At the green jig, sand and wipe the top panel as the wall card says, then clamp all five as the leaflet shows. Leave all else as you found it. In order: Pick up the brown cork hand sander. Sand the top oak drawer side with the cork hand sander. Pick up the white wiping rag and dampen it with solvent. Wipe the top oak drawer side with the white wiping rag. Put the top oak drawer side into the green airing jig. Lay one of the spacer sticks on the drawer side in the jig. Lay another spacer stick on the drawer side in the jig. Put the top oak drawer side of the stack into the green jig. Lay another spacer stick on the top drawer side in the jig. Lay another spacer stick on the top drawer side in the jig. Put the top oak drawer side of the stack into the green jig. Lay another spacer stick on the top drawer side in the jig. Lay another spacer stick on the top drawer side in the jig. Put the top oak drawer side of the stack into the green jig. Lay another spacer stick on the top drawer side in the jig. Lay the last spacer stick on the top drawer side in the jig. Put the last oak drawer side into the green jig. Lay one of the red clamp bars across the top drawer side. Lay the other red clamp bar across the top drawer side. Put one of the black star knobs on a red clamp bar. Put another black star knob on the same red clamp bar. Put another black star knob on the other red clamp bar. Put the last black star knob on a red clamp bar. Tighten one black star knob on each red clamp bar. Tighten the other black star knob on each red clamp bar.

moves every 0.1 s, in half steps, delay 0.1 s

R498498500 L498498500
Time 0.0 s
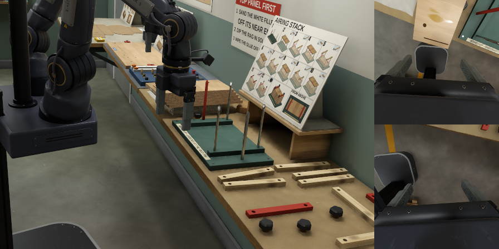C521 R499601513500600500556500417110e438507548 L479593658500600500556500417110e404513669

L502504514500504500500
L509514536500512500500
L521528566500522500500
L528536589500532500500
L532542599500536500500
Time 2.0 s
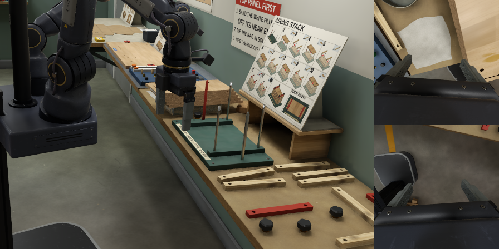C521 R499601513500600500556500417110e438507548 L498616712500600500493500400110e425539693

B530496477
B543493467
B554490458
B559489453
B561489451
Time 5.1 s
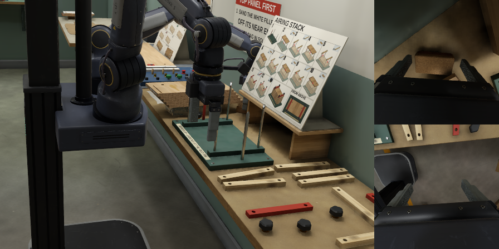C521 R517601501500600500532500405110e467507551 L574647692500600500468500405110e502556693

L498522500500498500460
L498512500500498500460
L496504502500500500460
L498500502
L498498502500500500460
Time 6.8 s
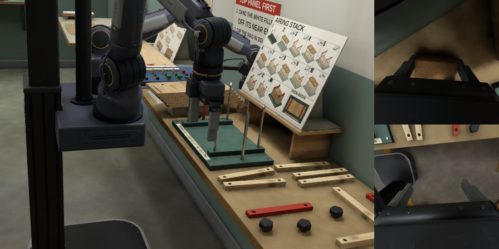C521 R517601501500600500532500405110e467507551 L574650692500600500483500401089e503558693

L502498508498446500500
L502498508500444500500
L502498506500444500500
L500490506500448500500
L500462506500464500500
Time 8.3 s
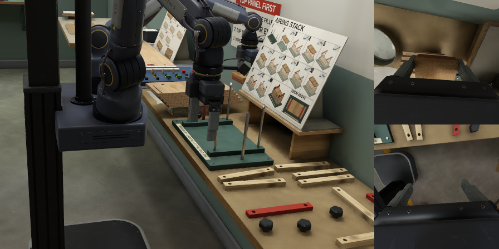C521 R517601501500600500532500405110e467507551 L568619692500600500540500408089e493538690

hold
hold
hold
L496498502
L496496502
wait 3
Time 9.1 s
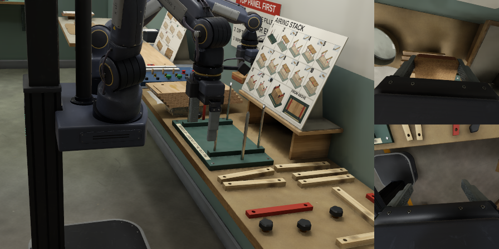C521 R517601501500600500532500405110e467507551 L568619692500600500540500408089e493538690

B496500500
B485499500
B469498500
B454498500
B447498500
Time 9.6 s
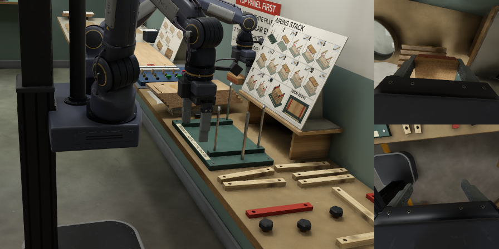C521 R506601497500600500532500405110e457507547 L557619688500600500540500408089e482537686

B446497500
B449497500
B460498500
L500502502 B476499500
hold
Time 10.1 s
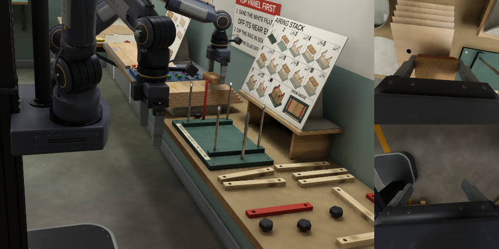C521 R485601489500600500532500405110e438507539 L536618679500600500540500408089e463538678

hold
hold
hold
hold
R501498528500492500460 L472494495502500496500
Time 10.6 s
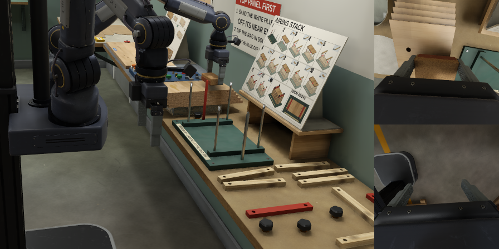C521 R485601489500600500532500405110e436507538 L536619679500600500540500408089e461538678

R511498560502484498460 L448494489504500492500
R516496592502476498460 L418490482506500486500
R520496612504470498500 L398488478506500484500
R523498627504466498460 L387486474506500482500
R525498631504464498460 L383486474506500482500
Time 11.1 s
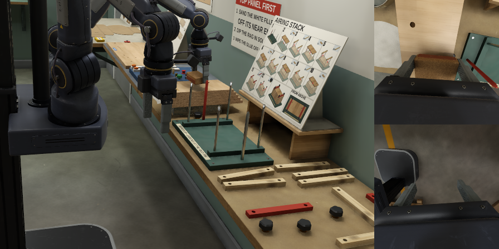C521 R490601513501600502553501415078e429505544 L516617674512599505540500408089e441518677

R523498627504464498460 L383488474508502484500
R525498629506464498460 L383488474508502484500
R525498631506464498460 L385488472508500484500
R525498627504466498460 L396490476506500486500
R525498631504466498461 L416492480504500488500
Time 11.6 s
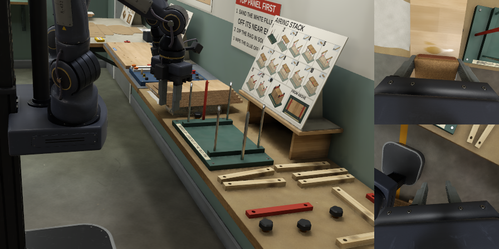C521 R497601545501600505577503436025e427506542 L487614667528595512539500408089e414506675

R525498633506464498500 L440494487504500492500
R525498631506464498500 L470498493502500496500
R527498627506466498500 L490500500
R527498631506464498500
R525498631506464498500
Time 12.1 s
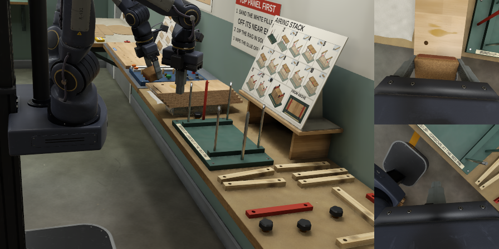C521 R503600576500600509592504461000e439508538 L479613666532594513539500408089e406504676

R523496627504466496500e602530502 L498498500
R525496631504464496500e610536514
R525498627506466498500
R523498627506466498500
R523498629506464498500
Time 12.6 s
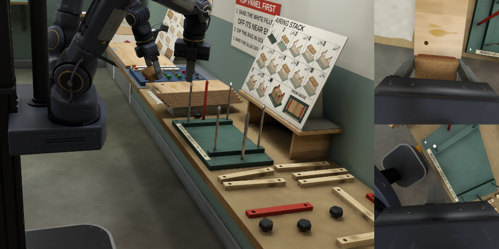C521 R511600613497599513600503495000e471518543 L479613666531594513539500408089e406504676

R523498627504464498500 L498498500
R523498627504466496500
R523498627504466496500
R522498620506468498500
R522498614506468498500
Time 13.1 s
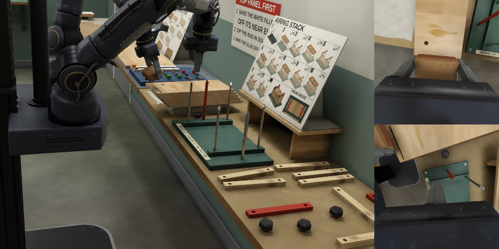C521 R518600646494599515596502526000e490530567 L479613666532594513539500408089e406504676

R516498588504476498500
R511498562502482498500
R505498530
R502500508
R500498498502500498500
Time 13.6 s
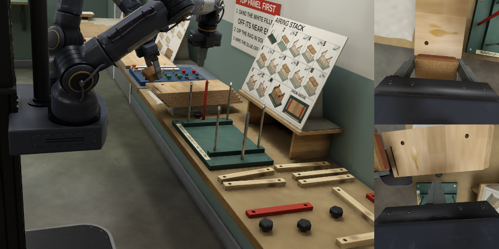C521 R520600661493599515592501539000e493537580 L479613666531594513539500408089e406504676

hold
hold
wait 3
R498496498 L500498496
hold
L498498498
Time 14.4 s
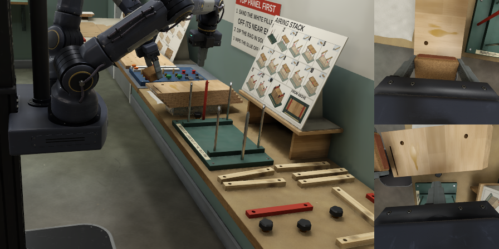C521 R521599660493598516592500539000e493536579 L480613665531594513539500408089e406504676

hold
hold
R492516522506500502500 L482506486496500510500
R485536546510500504500 L467514469492500522500
R481556568514500506500e523546530 L455520457487500532500
R481562572516500508500e525554533 L451522455485500536500
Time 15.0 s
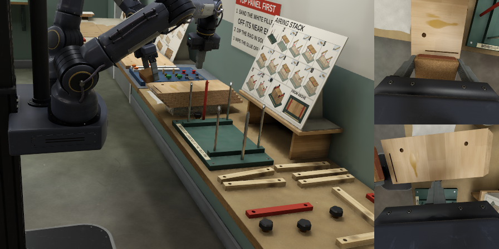C521 R518606669491597522592500539000e496541583 L474616660519598508540500408089e409505675

R485566554514500506500e519546526 L461530461485500534500
R489564532e514534516 L477540472489500528500
R494560514504500500500 L496546488494500516500
R496550504 L514542500
R498540500 L520528508
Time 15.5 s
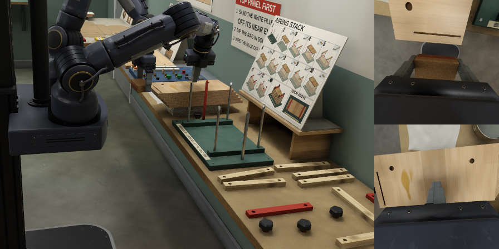C521 R516621677488595528592500539000e499549587 L470625655499600500539501408089e420507673

R498528500 L520512510
R498514500 L520502510
L518500512
L503498532
L487498546
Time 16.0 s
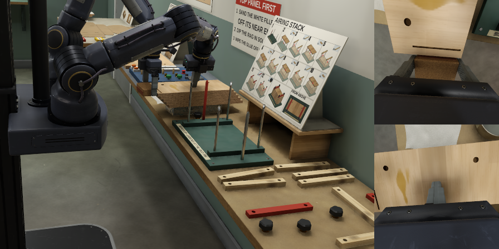C521 R516625677488595529592500539000e500551588 L474628659499600500540500408089e426509674

L498498516
L517498468
L531496435
L529496437
L508498484
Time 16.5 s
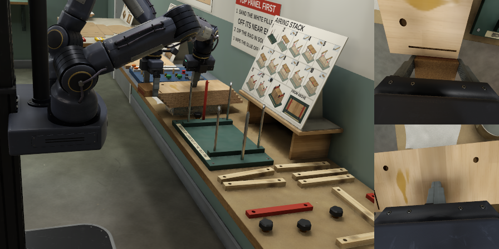C521 R516625677488595529592500539000e500551588 L477628653499600501540501408089e429510670

L487498536
L473498567
L475496564
L494496516
L517498464
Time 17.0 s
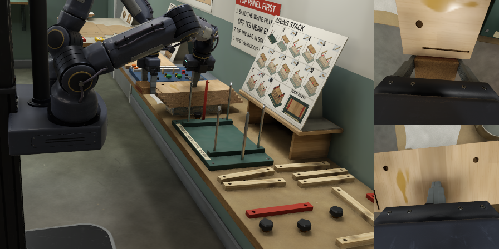C521 R516625677488595528592500539000e500551588 L473627662500600500540500408089e424509676

L529498435
L527498439
L508496484
L487498530
L483498540
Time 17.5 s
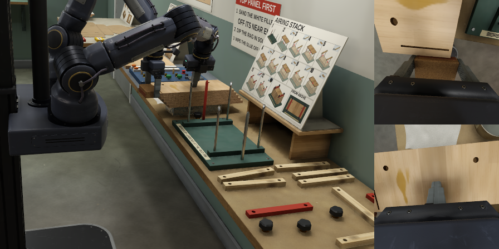C521 R516625677488595529592500539000e500551588 L476627655499600500540500408089e428510672

L492498520500500498500
hold
hold
L489498528
L481498546
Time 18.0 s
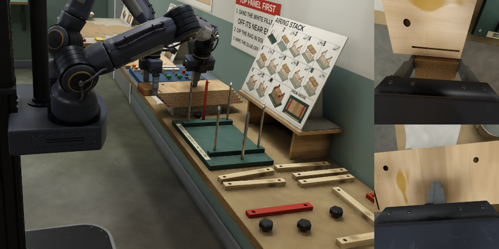C521 R516625677488595529592500539000e500551588 L475627659500600500540500408089e426509674

L494498516
L515498464
L529498435
L527498439
L506498486
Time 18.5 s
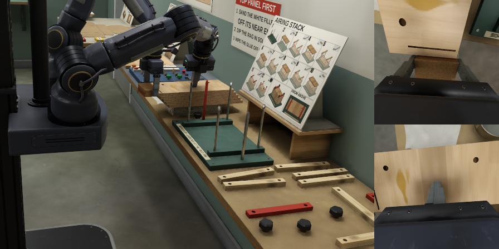C521 R516625677488595529592499539000e500551588 L477627654499600500540501409089e427510672

L485498534
L473498565
L473500563
L494500516
L515498464
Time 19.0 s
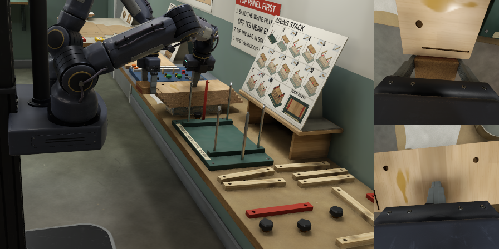C521 R516625677488595529592499539000e500551588 L473627662500600500540500408089e424509676

L529498435
L527498437
L506498484
L485498534
L471498565
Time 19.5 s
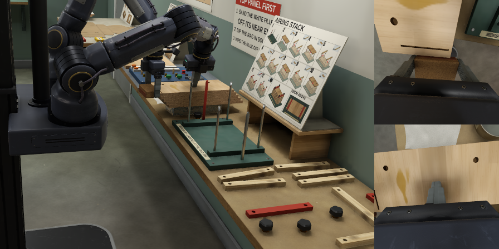C521 R516625677488595529592499539000e500551588 L477627654500600500540500408089e429510670

L473500561
L494500514
L517498464
L529498433
L525498438
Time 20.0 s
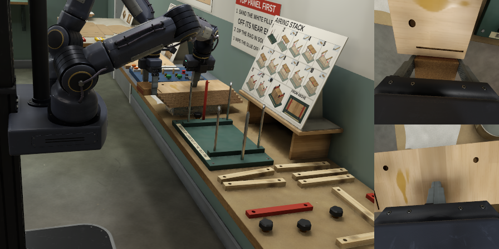C521 R516625677488595529592499539000e500551588 L475627658500600500540500409089e426509674

L506498484
L483498528
L465496529
L456490503
L464462489502500496500
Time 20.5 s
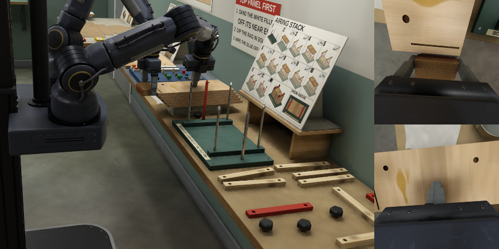C521 R516625677488595529592500539000e500551588 L472627656501600500540500408089e423508673

L482436496506500488500
L518436520513500472500
L549452539519500460500
L553470539517500462500
L539480527513500470500
